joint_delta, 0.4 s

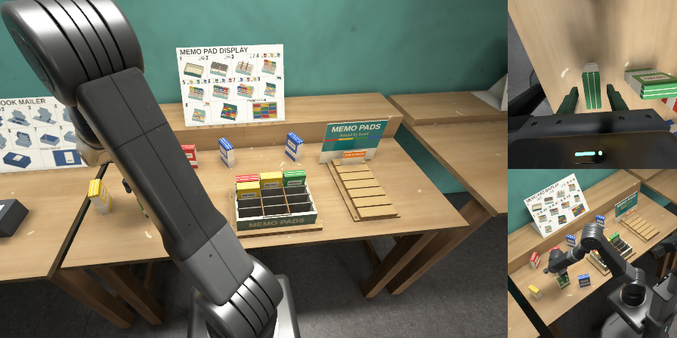R joints -44 37 94 0 48 -43, 437 270 106, 0 0 -100, 100 -6 0, 54. Torso joints 473. Base. Head -6 44. Camera -87 -7 698, 71 -8 -70, -11 -99 0

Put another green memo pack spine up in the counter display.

R500499500500501500470 B500500500 E500500
